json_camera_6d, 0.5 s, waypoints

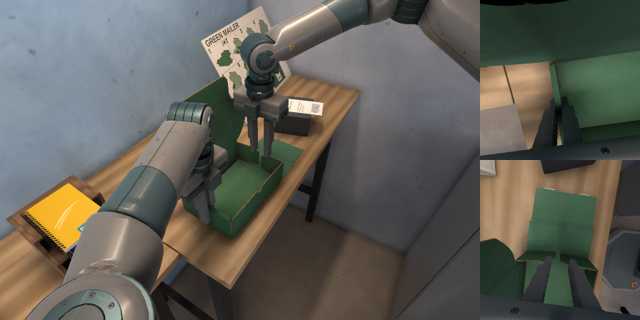R 57 -29 769, 6 75 65, 81 35 -48, 32. L -76 128 662, 4 74 67, 59 -56 58, 9. Base. Camera 574, -3 -74 -67
{"right": {"position": [0.057, -0.029, 0.769], "rotation": [0.589, -0.556, 0.587, 0.806, 0.351, -0.476], "gripper": 0.032}, "left": {"position": [-0.076, 0.128, 0.662], "rotation": [-0.808, -0.376, 0.453, 0.588, -0.562, 0.582], "gripper": 0.009}, "base": [0.000, 0.000, 0.000]}

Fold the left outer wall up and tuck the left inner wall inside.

{"right": {"position": [0.059, -0.025, 0.774], "rotation": [0.581, -0.562, 0.588, 0.811, 0.348, -0.470], "gripper": 0.033}, "left": {"position": [-0.076, 0.147, 0.680], "rotation": [-0.808, -0.380, 0.450, 0.588, -0.563, 0.580], "gripper": 0.006}, "base": [0.000, 0.000, 0.000]}
